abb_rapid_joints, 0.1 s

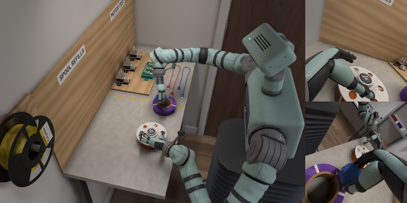R joints 64 51 -38 94 136 -104 -20, 485 -138 959, -1 0 -100, -24 97 0, 49, tips 13 6 105, 18 68 105, 3 68 105. L joints 23 43 -33 129 17 -49 126, 481 76 936, 34 -86 -37, -94 -33 -9, 81, tips 13 11 103, 18 -89 104, 3 -90 105. Torso joints 219. Base. Camera 315 813 1839, 16 -71 -68, -98 -22 0
T_ROB_R: MoveAbsJ [64.2,51.1,-38.1,94.2,136.1,-103.7,-20.4], vmax, fine, tool0;
T_ROB_R: g_MoveTo 49.1;
T_ROB_R: Set_thumb [12.7,5.9,104.7];
T_ROB_R: Set_index [17.6,67.7,105.3];
T_ROB_R: Set_middle [3.4,67.6,105.0];
T_ROB_L: MoveAbsJ [23.0,43.2,-33.1,129.1,17.0,-49.0,126.0], vmax, fine, tool0;
T_ROB_L: g_MoveTo 80.6;
T_ROB_L: Set_thumb [12.5,10.6,103.2];
T_ROB_L: Set_index [17.9,-88.7,104.4];
T_ROB_L: Set_middle [3.3,-89.5,105.4];
Set_torso [219.3];
Set_base [0.0,0.0,0.0];

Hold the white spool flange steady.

T_ROB_R: MoveAbsJ [71.4,40.5,-42.1,85.0,141.7,-112.8,-26.6], vmax, fine, tool0;
T_ROB_R: g_MoveTo 34.2;
T_ROB_R: Set_thumb [13.6,25.9,102.8];
T_ROB_R: Set_index [17.0,54.5,103.5];
T_ROB_R: Set_middle [3.7,60.1,103.6];
T_ROB_L: MoveAbsJ [23.0,43.4,-33.0,129.3,17.2,-49.1,126.1], vmax, fine, tool0;
T_ROB_L: Set_thumb [12.6,10.6,103.6];
T_ROB_L: Set_index [17.9,-88.6,104.6];
T_ROB_L: Set_middle [3.2,-89.7,105.3];
Set_base [-0.1,0.0,0.0];
